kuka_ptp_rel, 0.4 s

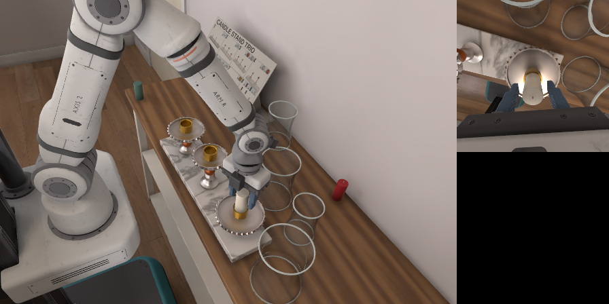R joints 20 18 128 0 34 136, 434 -137 159, 0 0 -100, 40 -92 0, 51. Torso joints 480. Base. Camera 117 -595 865, 36 62 -70, 89 -45 6

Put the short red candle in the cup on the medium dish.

PTP_REL {A1 -0.01, A2 -1.69, A3 -0.47, A4 -0.01, A5 2.13, A6 0.02}
GRIP(53.8)
